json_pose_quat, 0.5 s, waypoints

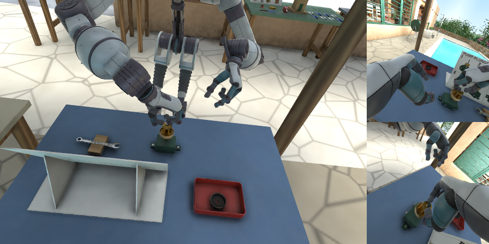R 716 168 138, 2 0 -100, -45 89 0, 8, tips 24 38 133, 26 79 136, 9 54 92. L 570 316 197, 54 -54 -64, -71 -71 -1, 26, tips 22 -26 153, 22 -90 155, 9 -54 92. Camera 1274 306 716, -71 -10 -69, -23 97 10
{"right": {"position": [0.716, 0.168, 0.138], "rotation": [0.008, -0.230, 0.973, 0.000], "gripper": 0.008, "thumb": [0.024, 0.038, 0.133], "index": [0.026, 0.079, 0.136], "middle": [0.009, 0.054, 0.092]}, "left": {"position": [0.570, 0.316, 0.197], "rotation": [0.159, 0.837, -0.349, 0.391], "gripper": 0.026, "thumb": [0.022, -0.026, 0.153], "index": [0.022, -0.090, 0.155], "middle": [0.009, -0.054, 0.092]}}

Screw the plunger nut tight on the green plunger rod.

{"right": {"position": [0.713, 0.171, 0.138], "rotation": [0.000, -0.571, 0.821, 0.000], "gripper": 0.000, "thumb": [0.024, 0.043, 0.133], "index": [0.027, 0.070, 0.136]}, "left": {"rotation": [0.160, 0.836, -0.349, 0.391]}}
